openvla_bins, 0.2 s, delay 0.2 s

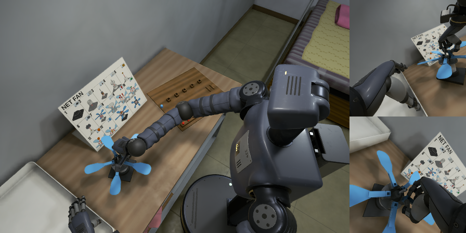R -246 183 1035, -1 51 86, -84 -47 27, 3, tips 18 34 106, 18 58 108, 6 45 63, -10 43 56, -22 42 51. L -336 375 862, -14 1 99, 58 81 8, 96, tips 15 12 123, 21 -106 124, 4 -106 125, -13 -107 122, -28 -104 102. Base. Camera 1088, 5 -57 -82

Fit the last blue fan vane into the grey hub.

128 128 128 128 128 128 1 128 128 128 128 128 128 128 128 128 128 128 128 128 128 128 128 128 128 128 128 128 255 128 128 128 128 128 128 128 128 128 128 128 128 128 128 128 128 128 128
